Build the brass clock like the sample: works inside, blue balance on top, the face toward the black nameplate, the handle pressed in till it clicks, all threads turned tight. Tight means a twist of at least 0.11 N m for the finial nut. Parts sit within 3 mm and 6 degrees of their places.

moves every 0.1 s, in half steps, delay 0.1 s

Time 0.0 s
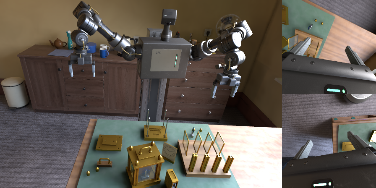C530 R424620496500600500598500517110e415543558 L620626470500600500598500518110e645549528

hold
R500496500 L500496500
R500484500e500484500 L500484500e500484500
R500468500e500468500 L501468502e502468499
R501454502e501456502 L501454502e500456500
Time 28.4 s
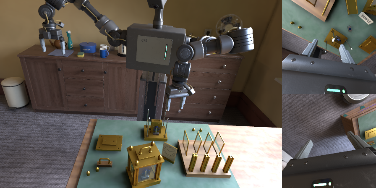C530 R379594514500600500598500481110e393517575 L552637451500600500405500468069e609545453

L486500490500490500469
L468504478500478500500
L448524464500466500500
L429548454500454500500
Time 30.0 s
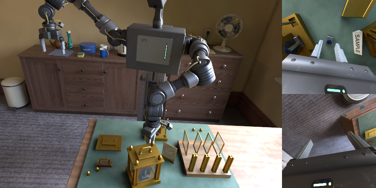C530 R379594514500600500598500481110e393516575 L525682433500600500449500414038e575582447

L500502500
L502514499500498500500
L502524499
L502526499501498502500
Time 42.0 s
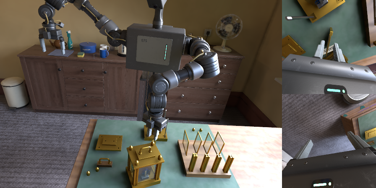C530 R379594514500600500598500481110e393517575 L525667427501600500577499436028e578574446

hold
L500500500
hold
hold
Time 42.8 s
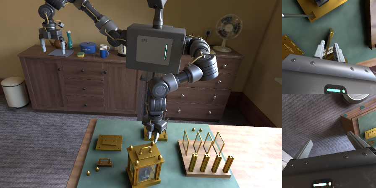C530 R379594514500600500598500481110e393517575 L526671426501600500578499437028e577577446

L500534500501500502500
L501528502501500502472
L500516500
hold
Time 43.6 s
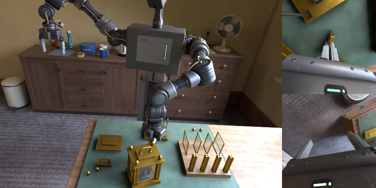C530 R379594514500600500598500481110e393517575 L526679426500600501578500437004e576582446

hold
L503482501
L503464503
L501452504497504503500
L498444505496510508500
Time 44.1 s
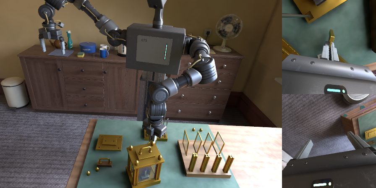C530 R379594514500600500598500481110e393517575 L526673426499600500577500436004e578578446

L496432506495516515500
L491428505491524521500e561450498
L491436505486530526500e573460501
L489448506486534531500e584480503
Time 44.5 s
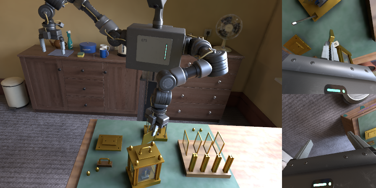C530 R379594514500600500598500481110e393517575 L524660427487599495567505426004e587570446

L489460506485538533500e589496505
L490468508483540534500e582506508
L490472508483538534500
L489474511484538536500
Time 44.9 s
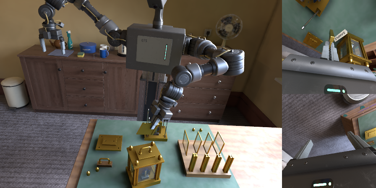C530 R379594514500600500598500481110e393517575 L522651429458590491538508408004e609569447

L489474511484540536500
L491476510485538533500
L493478509486536531500
L495480508487530528500
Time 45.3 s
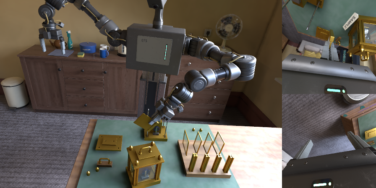C530 R379594514500600500598500481110e393517575 L520645432435576497508503400004e623576450

L498488505493518515500
L499496503498506505500
hold
hold
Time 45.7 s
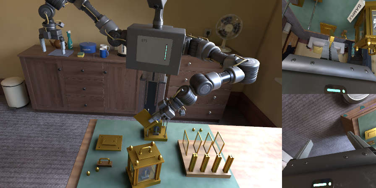C530 R379594514500600500598500481110e393517575 L519644432429570500500500400004e626578451

L500498500
hold
R500502500497496497500
R499506498492490495500
R496510495488486492500
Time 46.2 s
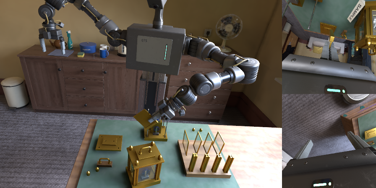C530 R379595514502600498598498483110e392518577 L519644432429570500500500400004e626578451

R495512493486482490500
R498516488481476488500
R500518483476472488500
R502520478470468488500
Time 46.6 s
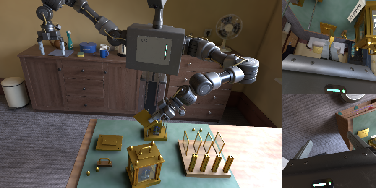C530 R379598512511598486599489499110e387527583 L519644432429571500500500400004e626578451

R506522470465462487500
R511522462462458489500
R518520451456454491500
R524516438451450495500e465594509
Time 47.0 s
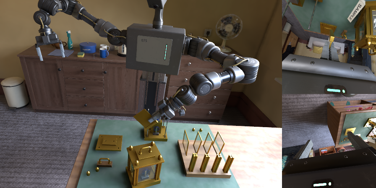C530 R380602506524592469595484528110e381539589 L519644432429571500500500400004e626578451

R533510428447446496500e465598492
R542502418442444500500e468598478
R551492408437444504500e471598464
R562482402433444508500e477592449
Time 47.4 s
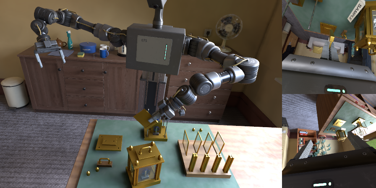C530 R387604490544574449575502567110e374560587 L519644432429571500500500400004e626578451

R573468398430444511500
R586456398427444517500e489570419
R596454402428446518500e493554407
R602454408434448518500e501538393
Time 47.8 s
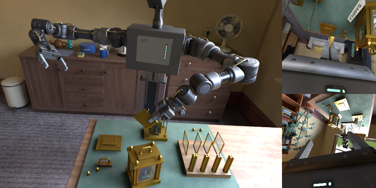C530 R403598468564549440538547579110e370579572 L519644432429571500500500400004e626578451

R612464417441448518500e508524384
R619480430450450521500e515510381
R623500441459450522500e524494382
R622518454470452524500e532478386
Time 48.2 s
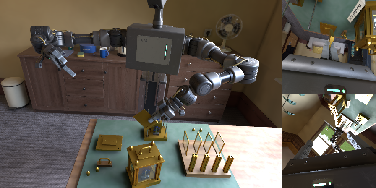C530 R427591449580534451500582557110e371585547 L519644432429571500500500400004e626578451

R611528467478454525500e537466392
R597532479483458528500e541460404
R583532488485462529500e541456416
R570530493487464528500e545450426
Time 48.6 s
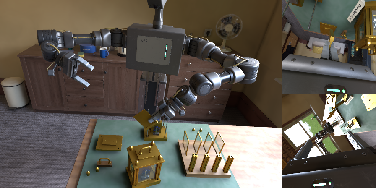C530 R452596441587543475467588535110e379578523 L519644432429571500500500400004e626578451

R556526496488466526500e545446436
R542520497490472525500e541444450
R531516497489476523500e538450460
R521512499491478521500e535456468
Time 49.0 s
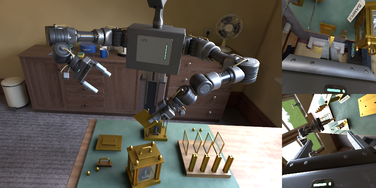C530 R465602440580559492443581516110e389567508 L519644432429571500500500400004e626578451

R515510501494482517500
R511508500495488515500
R506504500497492510500
R502500499498496505500
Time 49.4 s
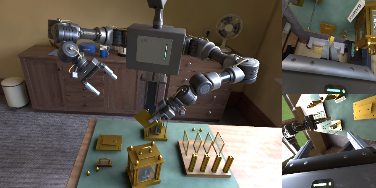C530 R468605439572569499431572502110e396559502 L519644432429571500500500400004e626578451

R500500500499498503500
hold
hold
R514510497500500500484
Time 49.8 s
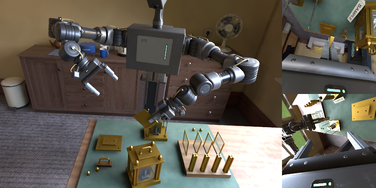C530 R469605439571571500429571500110e397557501 L519644432429571500500500400004e626578451

R529520493
R549530488
R564540482
R572546482
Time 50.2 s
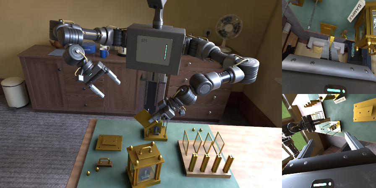C530 R477610437571571500429571500094e402562496 L519644432429571500500500400004e626578451

R575548483
R571548484
R566546488
R557546493e533524475
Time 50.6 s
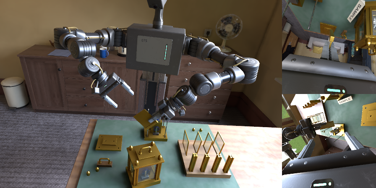C530 R491619433571571500429571500094e408567489 L519644432429571500500500400004e626578451

R548544497
R536534499
R526524501
R513510501
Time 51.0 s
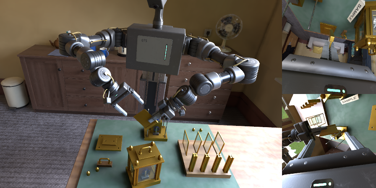C530 R501629432571571500429571500094e415573484 L519644432429571500500500400004e626578451

hold
hold
R498500501
hold
R506506500
